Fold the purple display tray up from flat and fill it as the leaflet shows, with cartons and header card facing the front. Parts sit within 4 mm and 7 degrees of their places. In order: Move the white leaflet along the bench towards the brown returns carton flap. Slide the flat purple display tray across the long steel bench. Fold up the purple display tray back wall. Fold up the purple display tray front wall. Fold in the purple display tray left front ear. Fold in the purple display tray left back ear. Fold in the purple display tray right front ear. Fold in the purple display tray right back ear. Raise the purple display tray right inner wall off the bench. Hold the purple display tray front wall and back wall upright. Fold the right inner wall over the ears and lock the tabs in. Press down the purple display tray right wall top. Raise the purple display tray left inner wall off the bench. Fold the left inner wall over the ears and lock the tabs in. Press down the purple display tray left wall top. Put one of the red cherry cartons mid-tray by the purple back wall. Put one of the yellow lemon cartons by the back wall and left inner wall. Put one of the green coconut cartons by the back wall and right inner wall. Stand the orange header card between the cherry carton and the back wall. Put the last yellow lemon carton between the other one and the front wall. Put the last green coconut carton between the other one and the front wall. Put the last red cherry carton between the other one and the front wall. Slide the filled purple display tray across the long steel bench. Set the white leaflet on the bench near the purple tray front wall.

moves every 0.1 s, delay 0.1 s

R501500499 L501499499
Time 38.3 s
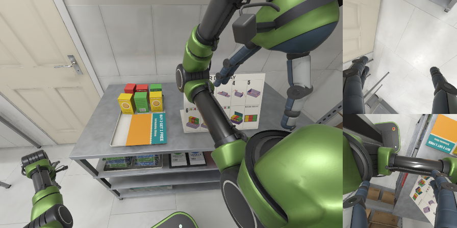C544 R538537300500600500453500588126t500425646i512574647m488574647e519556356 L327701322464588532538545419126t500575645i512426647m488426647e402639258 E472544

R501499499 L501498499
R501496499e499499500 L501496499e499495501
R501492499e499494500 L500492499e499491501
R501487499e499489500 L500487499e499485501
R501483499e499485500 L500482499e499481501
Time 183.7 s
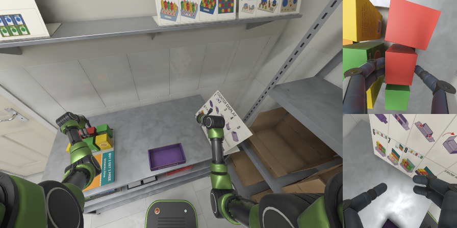C551 R559679376531586541580500441048t500467630i512532631m488533631e556659261 L349699371500600500471500596057t500537646i512463647m488464647e409641287 E500550

Lt500498500i500502500m500502500
Lt500492498i500506499m500506499
Lt500486497i500511498m500511498
Lt500484497i500512498m500512498
R501493503501500500500 L501490499t500484497i500513498m500513498
R501483510504500500500 L501476499
R501468519507500500500 L503457499501502502500m500514498
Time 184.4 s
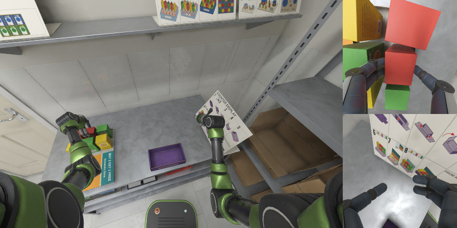C551 R559679377531586541580500441048t500467630i512532631m488533631e557659261 L350698371500600500471500596052t500534645i512465647m488465646e410641287 E500550

R502456528510500500500 L506440500501505505500
R502447534511500500500 L513431501501512512500
R502444536511500500500 L522430503501521522500
R502447534510500500500 L531436504500529530500
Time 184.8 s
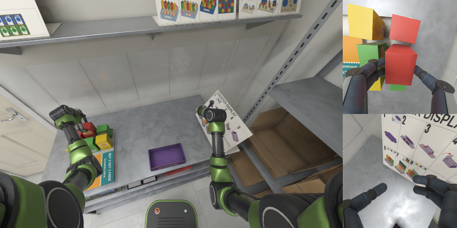C551 R559665386531581550580506441048t500467630i512532631m488533631e557657268 L351680371493600501478497598052t500534645i512465647m488465647e411642286 E500550

R502455528509500500500 L537445505500534535500
R502467520 L539451505499536537500
L539456504498537538500
L539457504497537538500
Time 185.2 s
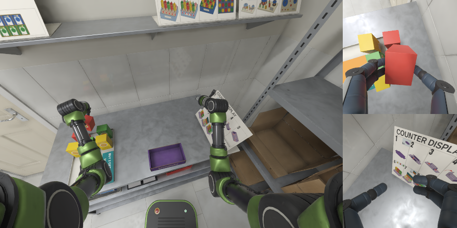C551 R559652395531576557580511441048t500467630i512532631m488533631e556654277 L361663373458590510516496599052t500534645i512465647m488465647e421647282 E500550

L540458504496536539500
L540458504496535539500
L541458504495534540500
R501499499 L541457504495534541500
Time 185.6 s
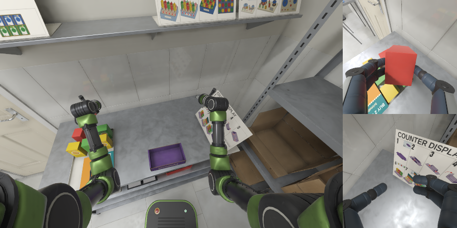C551 R559651396531576557580511442048t500467630i512532631m488533631e556653279 L372650375432567529551515585052t500534645i512465647m488465647e430653277 E500550

L541456505494533542500
L541456504494532542500
L542456503494531542500
L543460501493531542500
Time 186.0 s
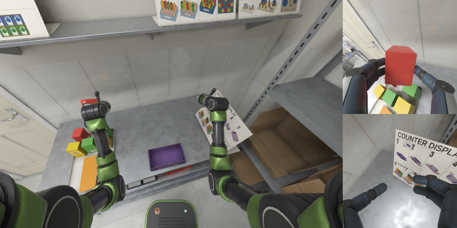C551 R559650396531576557580511442048t500467630i512532631m488533631e556653279 L385635378423536552564547561052t500534645i512465647m488465647e437656270 E500550

L546465499492531543500
L549473496491531543500
L552481492490531543500
L555488488489531542500
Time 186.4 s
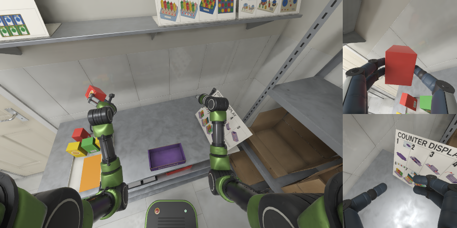C551 R559650396531576557580511442048t500467630i512532631m488533631e556653279 L400624378435508575550579535052t500534645i512465647m488465647e441658264 E500550

L558494485489531542500
L559497484489531542500
L560499483489531542500
L560499484490531542500
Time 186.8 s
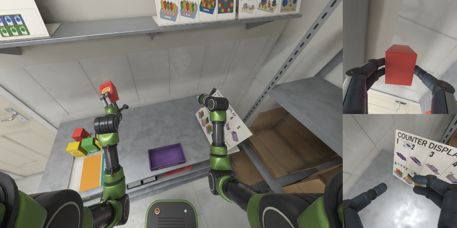C551 R559650396531576557580511442048t500467630i512532631m488533631e556653279 L418622375463495593517598512052t500534645i512465647m488465647e444660254 E500550

L559499483491532542500
L558501483492532542500
L557503483492532542500
L554507482492532542500
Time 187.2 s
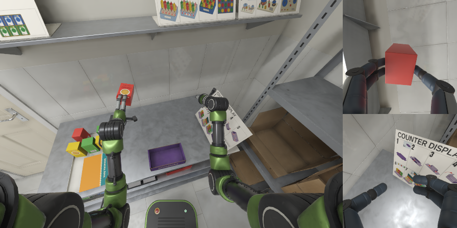C551 R559651396531576557580511442048t500467630i512532631m488533631e556653279 L438622370499497600473596502052t500534645i512465647m488465647e446661247 E500550

L551514481490532542500
L545523479489531542500
L540531477488531541500
L536537476487531541500
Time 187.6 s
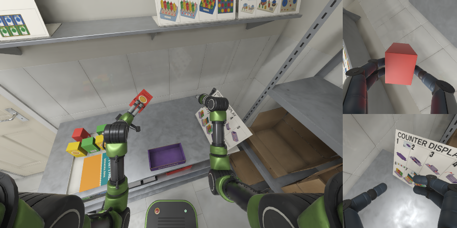C551 R559651396531576557580511442048t500467630i512532631m488533631e556653279 L455628365531516594434575509052t500534645i512465647m488465647e446661245 E500550

L533541476486532540500
L532543476486533540500
L530543476486534539500
L530542477486535538500
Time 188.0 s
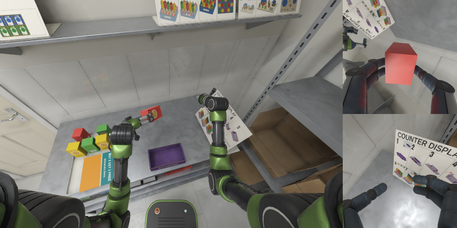C551 R559650396531576557580511442048t500467630i512532631m488533631e556653279 L466641357547547575414543527052t500534645i512465647m488465647e446661243 E500550

L530542477486535537500
L530541478486536536500
L530540478486537536500
L529539479486538535500
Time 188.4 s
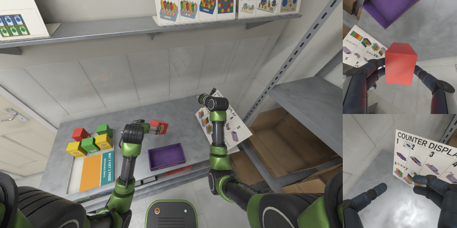C551 R559651396531576557580511442048t500467630i512532631m488533631e556653279 L476656350545576547418515555052t500534645i512465647m488465647e446661245 E500550

L529538479486538534500
L528537480486538533500
L528536480486538533500
L525532483487534529500
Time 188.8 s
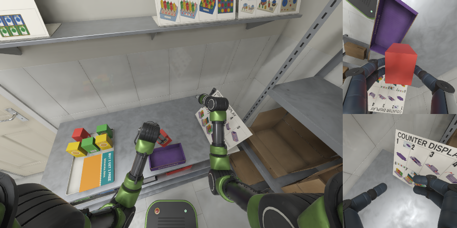C551 R559651396531576557580511442048t500467630i512532631m488533631e556653279 L484669343525595518445499584052t500534645i512465647m488465647e449660250 E500550

L520526485489529524500
L514517489492520517500
L508510493495513510500
hold
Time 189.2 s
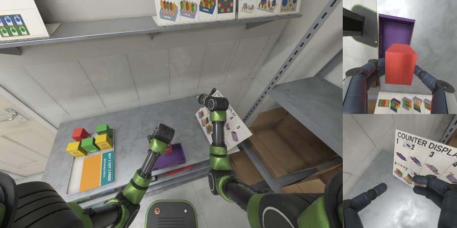C551 R559651396531576557580511442048t500467630i512532631m488533631e556653279 L490677338502600501473499596052t500534645i512465647m488465647e453660254 E500550

L501501498
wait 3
L499499499
L498499499
hold
